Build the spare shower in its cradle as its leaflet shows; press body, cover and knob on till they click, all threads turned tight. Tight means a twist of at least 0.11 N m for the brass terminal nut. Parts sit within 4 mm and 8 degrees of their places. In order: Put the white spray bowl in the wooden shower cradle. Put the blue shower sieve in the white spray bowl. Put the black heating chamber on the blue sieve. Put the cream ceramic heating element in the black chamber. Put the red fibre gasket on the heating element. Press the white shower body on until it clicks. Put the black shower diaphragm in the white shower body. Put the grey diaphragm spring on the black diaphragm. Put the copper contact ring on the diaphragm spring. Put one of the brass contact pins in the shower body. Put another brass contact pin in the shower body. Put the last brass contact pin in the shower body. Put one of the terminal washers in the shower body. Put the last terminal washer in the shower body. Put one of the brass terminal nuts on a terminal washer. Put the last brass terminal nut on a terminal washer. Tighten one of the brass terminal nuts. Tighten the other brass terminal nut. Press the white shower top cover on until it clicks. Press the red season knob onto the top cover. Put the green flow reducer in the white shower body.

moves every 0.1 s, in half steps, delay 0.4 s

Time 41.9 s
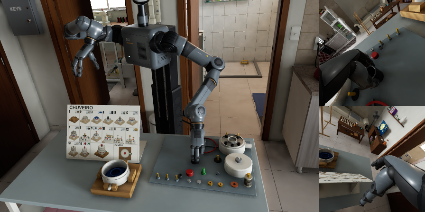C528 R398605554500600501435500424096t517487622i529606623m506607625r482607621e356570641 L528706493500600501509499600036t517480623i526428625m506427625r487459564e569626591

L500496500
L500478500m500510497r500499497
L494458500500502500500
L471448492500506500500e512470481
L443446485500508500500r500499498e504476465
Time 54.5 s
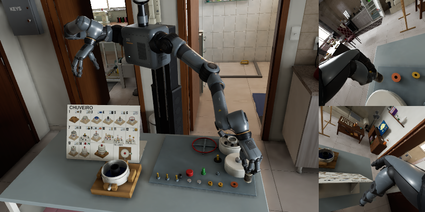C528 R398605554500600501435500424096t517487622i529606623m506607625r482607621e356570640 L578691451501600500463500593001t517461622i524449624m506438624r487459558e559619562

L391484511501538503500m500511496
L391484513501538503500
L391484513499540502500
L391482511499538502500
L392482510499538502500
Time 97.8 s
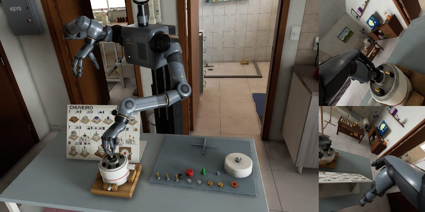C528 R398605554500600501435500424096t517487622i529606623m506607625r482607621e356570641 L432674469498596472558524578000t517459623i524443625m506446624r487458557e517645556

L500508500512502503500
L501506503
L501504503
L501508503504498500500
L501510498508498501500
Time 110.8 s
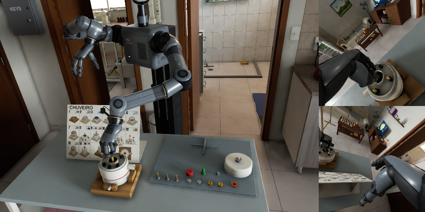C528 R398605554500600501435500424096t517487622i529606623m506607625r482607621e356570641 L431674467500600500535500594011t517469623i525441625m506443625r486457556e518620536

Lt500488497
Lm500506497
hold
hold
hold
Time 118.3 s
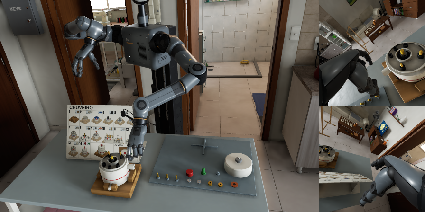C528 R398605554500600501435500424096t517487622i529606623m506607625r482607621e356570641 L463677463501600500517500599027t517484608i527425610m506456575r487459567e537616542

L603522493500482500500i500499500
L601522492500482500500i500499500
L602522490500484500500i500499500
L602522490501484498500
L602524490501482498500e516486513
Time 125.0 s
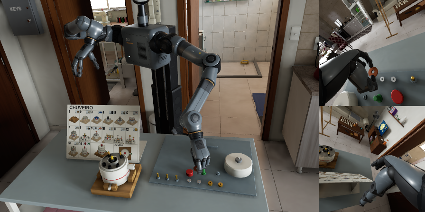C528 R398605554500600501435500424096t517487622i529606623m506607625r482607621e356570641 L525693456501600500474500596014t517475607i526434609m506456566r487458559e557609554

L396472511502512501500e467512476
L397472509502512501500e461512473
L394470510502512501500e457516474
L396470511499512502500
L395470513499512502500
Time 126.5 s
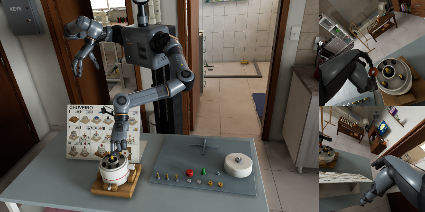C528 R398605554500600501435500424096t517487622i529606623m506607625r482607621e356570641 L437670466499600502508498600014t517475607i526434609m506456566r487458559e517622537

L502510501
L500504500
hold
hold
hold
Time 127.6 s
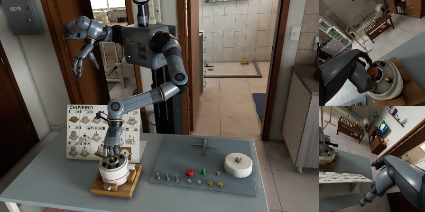C528 R398605554500600501435500424096t517487622i529606623m506607625r482607621e356570641 L433678466499600502510498600014t517475607i526434609m506456566r487458559e514624537

L503502499503500514500
L502504501502500510500t501496499i499505498
L502508501
L500510500
L500512500
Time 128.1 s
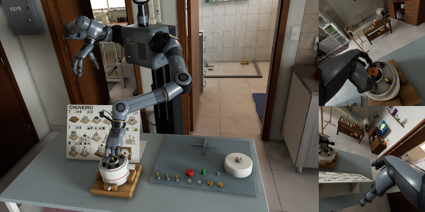C528 R398605554500600501435500424096t517487622i529606623m506607625r482607621e356570641 L433678466486599504509497600014t517475608i526434609m506456566r487458558e518626539

L500512500
L500512500
L500508500
L499504502
hold
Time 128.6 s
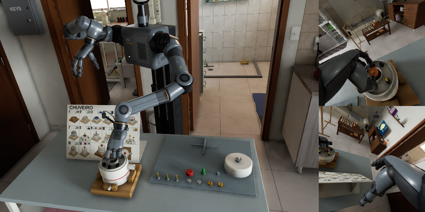C528 R398605554500600501435500424096t517487622i529606623m506607625r482607621e356570641 L433680466482598505509497600014t518475608i526434609m506456566r487457558e519627540

hold
hold
Lt501498499i500503499
Lt500499500i500501500
Lt500501500i500499500
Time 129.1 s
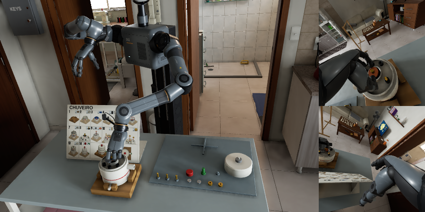C528 R398605554500600501435500424096t517487622i529606623m506607625r482607621e356570641 L433682466482598505509497600014t518475608i526434609m506456566r487457558e519627540

Lt500502500i500498500
Lt500503500i500497500
Lt500504500i500497500
Lt500502500i500497500m500500503r500501503
Lm500500506r500501505
Lm500500506r500501505
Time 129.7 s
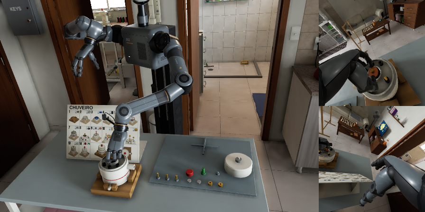C528 R398605554500600501435500424096t517487622i529606623m506607625r482607621e356570641 L433682466482598505509497600015t518476608i526433609m506456566r487457558e519627540

Li500499500m500500505r500501505
Lm500500503r500501504
Lm500500502
hold
L500492500m500500501
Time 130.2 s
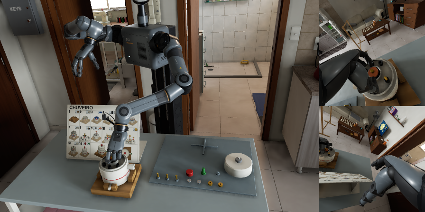C528 R398605554500600501435500424096t517487622i529606623m506607625r482607621e356570641 L433682466482598505509497600020t518479608i526430609m506456571r487459562e519627540

L500480500
L502466501
L502454501
L500452500
L500460500e506482492
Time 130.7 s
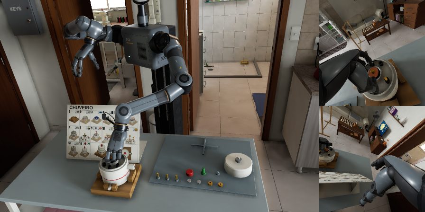C528 R398605554500600501435500424096t517487622i529606623m506607625r482607621e356570641 L433681466482598505509497600020t518479608i526429609m506456574r487460566e519627540

L500474500e505484493
hold
hold
hold
hold
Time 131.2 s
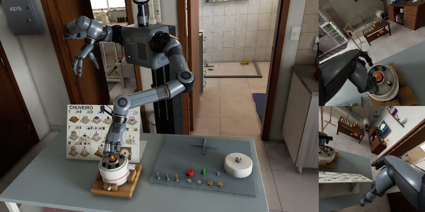C528 R398605554500600501435500424096t517487622i529606623m506607625r482607621e356570641 L433670466482598505509497600020t518479608i526429609m506456575r487460566e521624539

Li500499501
Lt499504506i500493509
Lt499515514i501481515
Lt499527514i502475513
Lt500528507i502476505
hold
Lt501508498i501494499
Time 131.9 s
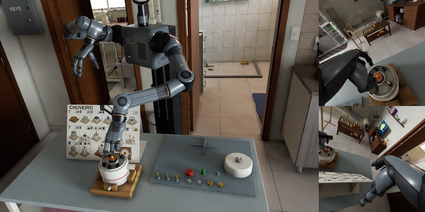C528 R398605554500600501435500424096t517487622i529606623m506607625r482607621e356570641 L433670466482598505509497600025t517481612i526424616m506456575r487460566e521623538

hold
hold
hold
hold
hold
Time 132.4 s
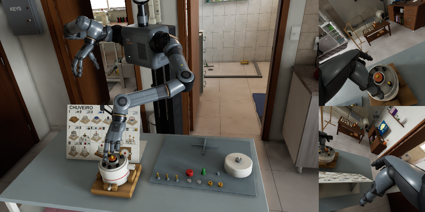C528 R398605554500600501435500424096t517487622i529606623m506607625r482607621e356570641 L433670466482598505509497600070t517512622i529395624m506456575r487460566e521623538

L517506501499504497500t500489502i500505501
L536514502498506495500t500483502i499511501
L558524502498508495500t500484501i499510500
L573530502497510492500t499489500i499508499
L586536501497512492500t499489500i499508499
L590538502497514492500t500486500i499511500
L590540502498514490500t500487500i499512500
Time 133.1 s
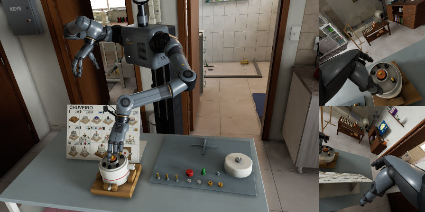C528 R397605554500600501435500424096t517487622i529606623m506607625r482607621e356570641 L438672466484599504512498599053t517500624i528405626m506456575r487460566e524622539

L588538502498512490500t500491500i499512500
L590540502498512490500t500494500i499512500e550470521
L590540502496514490500t500494500i499512500e544468518
L580542500497514492500t500493500i499506500
L566546501497510492500t500496500i499505500
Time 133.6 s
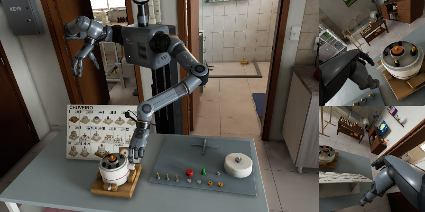C528 R398605554500600501435500424096t517487622i529606623m506607625r482607621e356570641 L462682466493600503524499597026t517481624i526421625m506456575r487460566e540618545

L542550502498506495500t500500499
L521548502t500496499i499507499m500500499r500500499
L504536500t500498500i500501500m500500501r500500501
L500526500t501497500i500503499m500500499r500501500
L500514500t500500501i500498500m500500501r500500501
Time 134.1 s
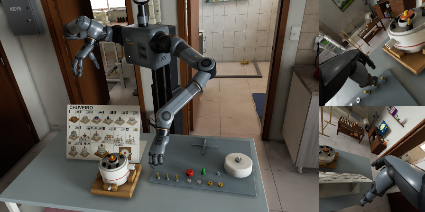C528 R398605554500600501435500424096t517487622i529606623m506607625r482607621e356570641 L483694467501600500534500594012t517473624i525434625m506456575r487460566e550613550

L500508500
Lt500501500
hold
L500500500
hold
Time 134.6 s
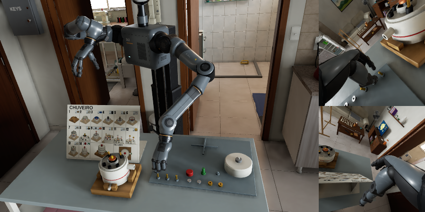C528 R398605554500600501435500424096t517487622i529606623m506607625r482607621e356570641 L485701467501600500535500594008t517471624i525437625m506456575r487460567e549618551

hold
L493512501
L487526501
L487534501
L494532500
L500518500
hold
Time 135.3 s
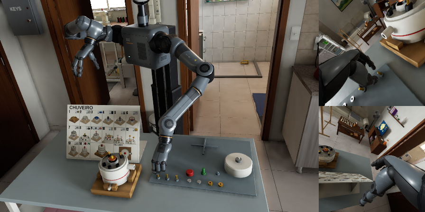C528 R398605554500600501435500424096t517487622i529606623m506607625r482607621e356570641 L484704467501600500535500594009t517472624i525436625m506456575r487460567e548619551

hold
Lt500497500i500502500
Lt500495500i500504500
Lt500495500i500504500
Lt500495500i500505500
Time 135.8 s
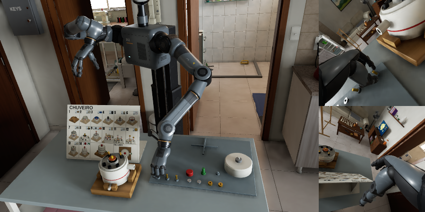C528 R398605554500600501435500424096t517487622i529606623m506607625r482607621e356570641 L483709467501600500535500594009t517472624i525436625m506456575r487460567e545624551

Lt500496500i500505500
Lt500496500i500505500
Lt500495500i500505500
Lt500499499i500502499
Lt501496498i500505498m500500499r500500499
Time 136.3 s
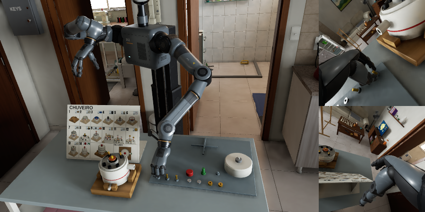C528 R398605554500600501435500424096t517487622i529606623m506607625r482607621e356570641 L483709467501600500535500594001t517466624i525441625m506456575r487460567e545624551

Lt501492497i499509496m500500497r500500497
Lt501490497i499510496
Lm500500497r500500497
Lt502491497m500500497r500500497
Lm500500497r500500497
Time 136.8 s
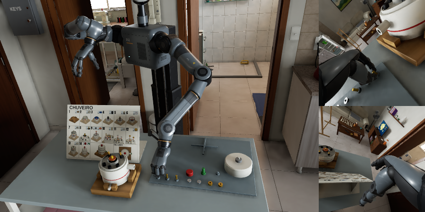C528 R398605554500600501435500424096t517487622i529606623m506607625r482607621e356570641 L483709467501600500535500594000t517464623i524444625m506456575r487460567e545624551

Lm500500497r500500497
L500496500
L500478500m500500497r500500497
L499456502
L493430501t503492498m500500497r500499498
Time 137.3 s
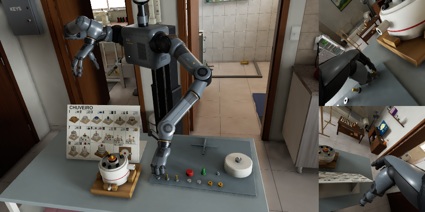C528 R398605554500600501435500424096t517487622i529606623m506607625r482607621e356570641 L483709467501600500535500594000t516462623i524445624m506456570r487460561e545624551

L481414499500496500500
L454414496500488500500m500499498r500499499e494468478
L427426494503480499500
L411438491503476499500
L402440490501474498500t503491497m500500499r500499499
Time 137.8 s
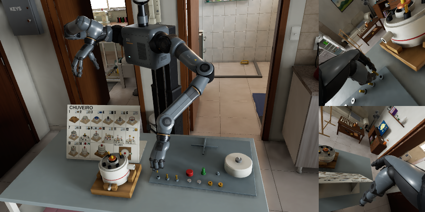C528 R398605554500600501435500424096t517487622i529606623m506607625r482607621e356570641 L482698467501600499535500594000t516462623i524445624m506456566r487459558e548619551

L404444491499476497500
L404444491500476500500
L404442491500476500500
L404444491501476498500
L404444491499476497500
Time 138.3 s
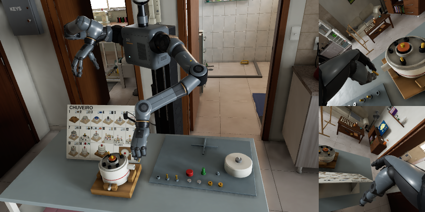C528 R398605554500600501435500424096t517487622i529606623m506607625r482607621e356570640 L460679465501600500515499599000t516462623i524445624m506455564r487458557e539618543

L408452492498476499500
L425480493500480500500
L443514496500486500500
L470542499
L490554498e484510507
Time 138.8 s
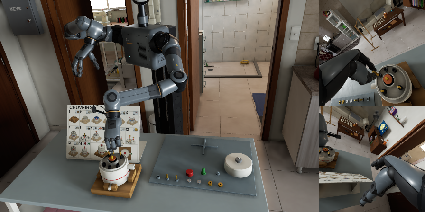C528 R398605554500600501435500424096t517487622i529606623m506607625r482607621e356570640 L434664462502600501492499600000t516462623i524445624m506455563r486457556e512621535

L503550499
L503532499
L500520500500498500500
L499510502
L499504502
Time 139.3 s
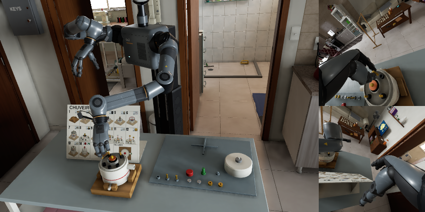C528 R398605554500600501435500424096t517487622i529606623m506607625r482607621e356570641 L424671461503600501483499599000t516462623i524445624m506455563r486457556e495622536

hold
hold
Lt504492497
L500502500497500501500
L499508502496502500500
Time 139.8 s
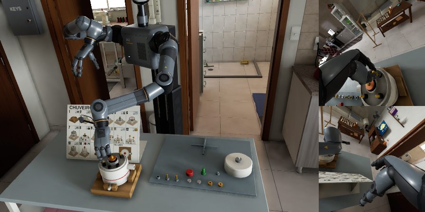C528 R398605554500600501435500424096t517487622i529606623m506607625r482607621e356570640 L424675462502600501483499598000t516462623i524445624m506455563r486457556e495623537

L499510502
L499510502498500499500
L500510500
L500512500
L499514502
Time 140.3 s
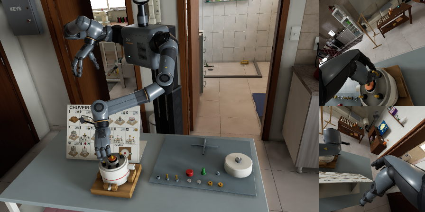C528 R398605554500600501435500424096t517487622i529606623m506607625r482607621e356570641 L424677462502600499483501599000t517463623i524445624m506455563r486457556e495624537

L500512500
L500508500
hold
hold
hold
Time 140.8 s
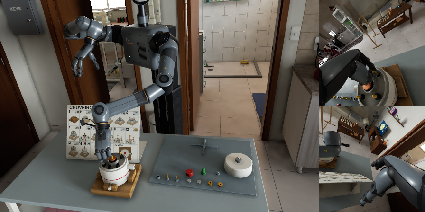C528 R398605554500600501435500424096t517487622i529606623m506607625r482607621e356570641 L424680461503600498483502599000t517463623i524445624m506455563r486457556e495625537

Lt502494499i499507498
Lt501498499i500502499
Lt500501500i500499500
Lt500501500i500499500
Lt500502500i500498500
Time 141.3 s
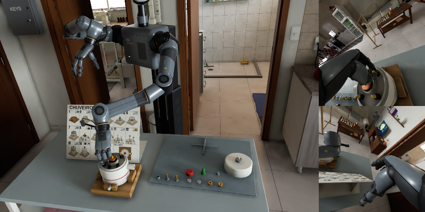C528 R398605554500600501435500424096t517487622i529606623m506607625r482607621e356570641 L424680461503600498483502599000t517463623i524445624m506455563r486457556e494625538

Lt500503500i500498500
hold
Li500498500m500501502r500501502
Li500498500m500500506r500501505
Lt500501501i500498500m500500506r500502506
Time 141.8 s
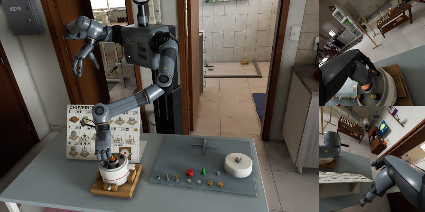C528 R398605554500600501435500424096t517487622i529606623m506607625r482607621e356570641 L424680462503600499483502599000t517465623i524443625m506455563r486457556e494625538

Lm500500506r500502506
Li500499500m500500505r500501505
Lt500501500m500500505
L499494502m500500503r500500502
L499476502r500500501
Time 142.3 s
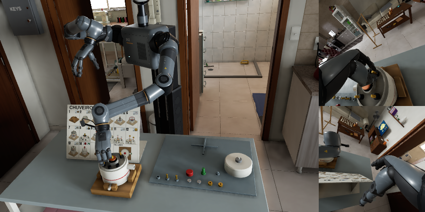C528 R398605554500600501435500424096t517487622i529606623m506607625r482607621e356570641 L424680462503600499483502599003t517467623i525440625m506456569r487459562e494625538

L506456500t500503500i500497500
L523442501500504500500
L544446503500508500500
L572480504502514501500e590490498
L594516504502520501500
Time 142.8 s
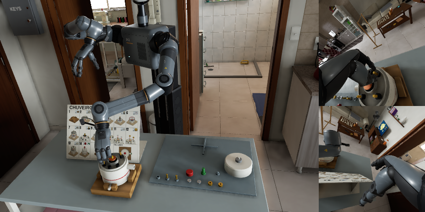C528 R398605554500600501435500424096t517487622i529606623m506607625r482607621e356570641 L424677462502600499483502599005t516469624i525439625m506456575r487460566e495625537

L602534503502522501500
L602538503502522501500
L602538505502522501500
L599536506502520501500
L600538504502520501500e583466530
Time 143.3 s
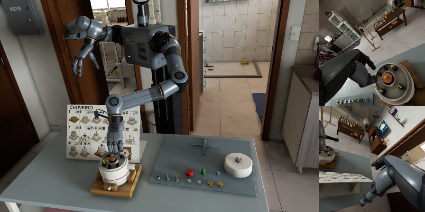C528 R398605554500600501435500424096t517487622i529606623m506607625r482607621e356570641 L441672462502600499496502600009t516471624i525436625m506456575r487460566e514622536

L602538503500522500500
L600536504500520500500
L600538504502520501500
L592540503502520501500
L578542504502518501500
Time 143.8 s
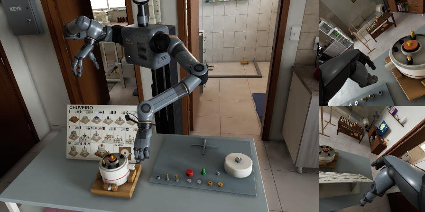C528 R398605554500600501435500424096t517487622i529606623m506607625r482607621e356570641 L472683463501600499518501598009t516471624i525436625m506456575r487460566e543615545

L553548502500512500500
L530550501
L511544500
L503530499
L498516499
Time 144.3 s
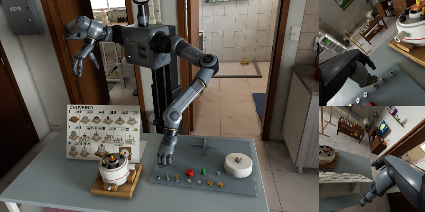C528 R398605554500600501435500424096t517487622i529606623m506607625r482607621e356570641 L493693464501600500534500594009t516471624i525436625m506456575r487460566e553608550

L499508502
hold
hold
hold
L498502499
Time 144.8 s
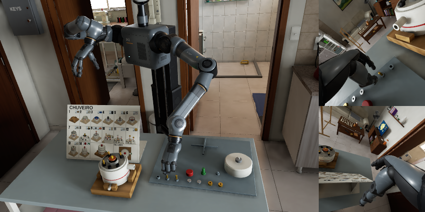C528 R398605554500600501435500424096t517487622i529606623m506607625r482607621e356570641 L495702464501600500535500594009t516471624i525436625m506456575r487460566e552614552

L494514500
L488526502
L490532502
L496530500
L498518499
L500506500
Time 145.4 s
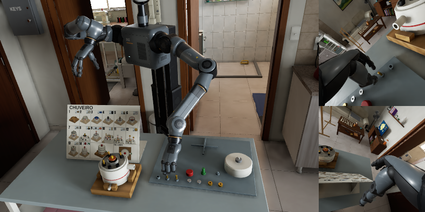C528 R398605554500600501435500424096t517487622i529606623m506607625r482607621e356570641 L495703464501600500534500594009t516471624i525436625m506456575r487460566e551615552

hold
Lt501496500i500502500
Lt500494500i499505500
Lt500494500
Lt500495500i500505500
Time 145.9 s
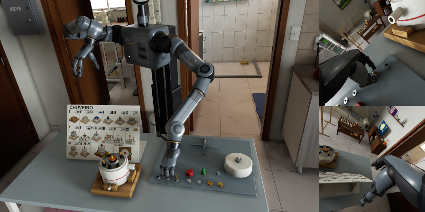C528 R398605554500600501435500424096t517487622i529606623m506607625r482607621e356570641 L494709464501600500535500594009t516471624i525436625m506456575r487460566e549620552

Lt500495500i499505500
Lt500495500i499505500
Lt500498500i500503500
Lt501496498i500504498
Lt501492497i499508496m500500497r500500498
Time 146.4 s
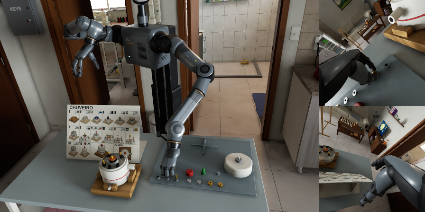C528 R398605554500600501435500424096t517487622i529606623m506607625r482607621e356570641 L494709464501600500534500594000t517464624i524442625m506456575r487460566e549620552

Lt502489496i499510495r500500497
Lt502490497m500500497
Li499509497m500500497r500500497
Lm500500497r500500497
Lm500500497r500500497
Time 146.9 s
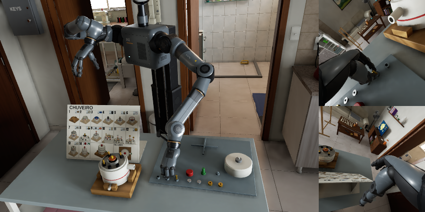C528 R398605554500600501435500424096t517487622i529606623m506607625r482607621e356570641 L494709464501600500534500594000t516462623i524445624m506456573r487460565e549620552

hold
L500496500m500500497r500500497
L500480500
L497458501
L487436499502502501500t503491497m500500497r500499499e514450486
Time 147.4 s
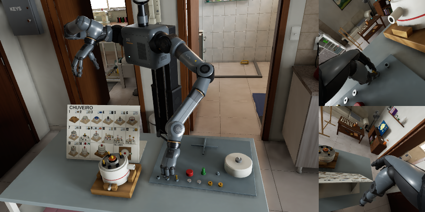C528 R398605554500600501435500424096t517487622i529606623m506607625r482607621e356570641 L494709464501600500534500594000t516462623i524445625m506456568r487460561e549620552

L469424496502506501500e508444482
L443426492500514500500
L420440489500520500500m500499499r500499499
L410446487500522500500
L406448487500524500500
